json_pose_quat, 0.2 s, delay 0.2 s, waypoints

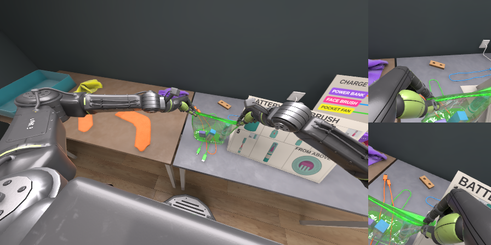R 484 -125 189, 2 29 -96, 100 -3 1, 0, tips 16 39 125, 17 53 126, 6 43 71, -10 41 64, -21 39 58. L 490 80 183, 1 -71 -71, -100 -2 0, 0, tips 19 -40 126, 16 -52 126, 6 -45 63, -10 -43 56, -22 -42 50. Base. Camera 95 21 617, 59 17 -79, 27 -96 0
{"right": {"position": [0.484, -0.125, 0.189], "rotation": [0.100, -0.710, -0.689, -0.110], "gripper": 0.000, "thumb": [0.016, 0.039, 0.125], "index": [0.017, 0.053, 0.126], "middle": [0.006, 0.043, 0.071], "ring": [-0.010, 0.041, 0.064], "little": [-0.021, 0.039, 0.058]}, "left": {"position": [0.490, 0.080, 0.183], "rotation": [0.268, 0.657, -0.648, 0.275], "gripper": 0.000, "thumb": [0.019, -0.040, 0.126], "index": [0.016, -0.052, 0.126], "middle": [0.006, -0.045, 0.063], "ring": [-0.010, -0.043, 0.056], "little": [-0.022, -0.042, 0.050]}, "base": [0.000, 0.000, 0.000]}

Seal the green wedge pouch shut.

{"right": {"position": [0.484, -0.108, 0.185], "rotation": [0.098, -0.713, -0.686, -0.105], "thumb": [0.015, 0.043, 0.124], "index": [0.017, 0.047, 0.124], "little": [-0.021, 0.039, 0.059]}, "left": {"position": [0.491, 0.084, 0.182], "rotation": [0.267, 0.655, -0.652, 0.274], "thumb": [0.019, -0.077, 0.108], "index": [0.024, -0.019, 0.107], "ring": [-0.010, -0.041, 0.057], "little": [-0.021, -0.041, 0.051]}}
